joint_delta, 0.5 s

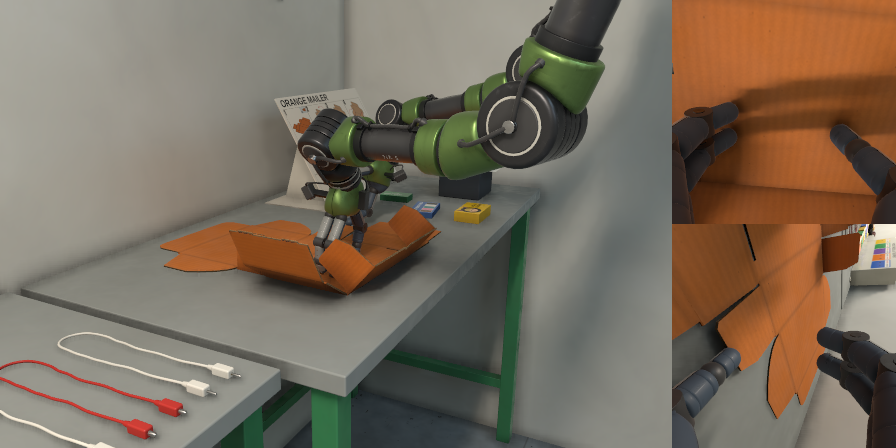R joints 12 28 49 22 -75 -89, 657 -178 58, 27 84 -48, 14 46 88, 61, tips 0 -44 146, 12 34 147, -12 34 146. L joints -14 13 74 39 -78 95, 543 40 20, 7 1 -100, -4 -100 -2, 74, tips 0 46 145, 12 -44 147, -12 -46 147. Torso joints 710. Base. Camera 39 954 387, 47 -84 -28, -87 -49 -1

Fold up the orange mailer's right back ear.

R433474633447410605485t500516499i500500500m500500500 L499500476499516486508t500507500i500501500m500497502 T499 B500500500
